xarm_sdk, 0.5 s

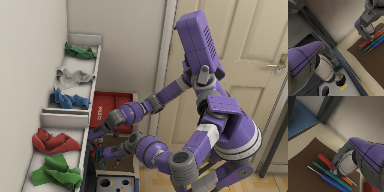R 590 29 44, 0 -4 -100, 100 9 0, 7, tips 15 32 125, 21 55 125, 4 54 126, -12 49 121. L 502 206 123, 8 -1 -100, -99 13 -8, 23, tips 15 -28 124, 21 -66 126, 4 -66 125, -12 -66 122. Base. Camera 472 1266 1305, -7 -80 -59, -100 1 9
right.set_servo_cartesian([590.3, 29.3, 43.9, -179.8, 2.4, 95.1])
right.set_gripper_position(64)
right.move_thumb(14.9, 32.0, 124.7)
right.move_index(20.8, 55.1, 125.2)
right.move_middle(3.8, 53.5, 126.5)
right.move_ring(-12.3, 48.9, 120.9)
left.set_servo_cartesian([501.6, 205.7, 122.6, -175.3, -0.1, -97.6])
left.set_gripper_position(206)
left.move_thumb(15.3, -27.8, 124.3)
left.move_index(20.8, -65.8, 125.6)
left.move_middle(4.4, -66.2, 125.4)
left.move_ring(-12.4, -66.4, 121.6)
base.move(0.0, 0.0, 0.0)

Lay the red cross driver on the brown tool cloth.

right.set_servo_cartesian([590.6, 28.5, 30.6, -179.9, 2.8, 95.1])
right.set_gripper_position(0)
right.move_thumb(13.7, 47.9, 119.8)
right.move_index(20.3, 47.1, 122.2)
right.move_middle(3.9, 48.7, 124.2)
right.move_ring(-12.3, 48.6, 120.8)
left.set_gripper_position(209)
left.move_thumb(15.2, -27.9, 124.3)
left.move_index(20.8, -66.2, 125.7)
left.move_ring(-12.4, -66.5, 121.6)
base.move(0.0, 0.1, 0.0)
